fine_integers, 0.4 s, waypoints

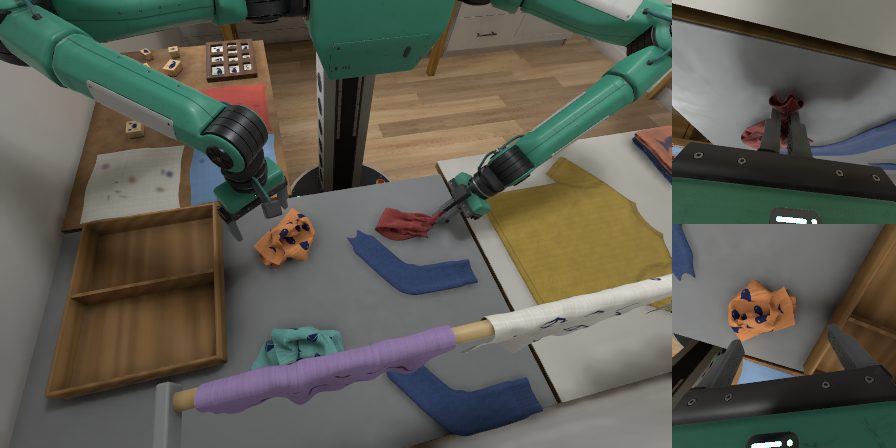R 468 -334 193, 0 -1 -100, 50 -86 0, 101. L 453 114 22, 0 -55 -83, 100 0 -1, 8. Base. Camera 826 -283 719, -50 15 -85, 24 97 3
46818,-33363,19251,30292,8176,-89,10068,45331,11353,2156,18848,18939,-5766,845,0,0,0

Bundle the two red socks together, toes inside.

46810,-33419,19248,30297,8178,-85,10068,45402,8533,7354,21284,21402,-1840,507,4,3,0
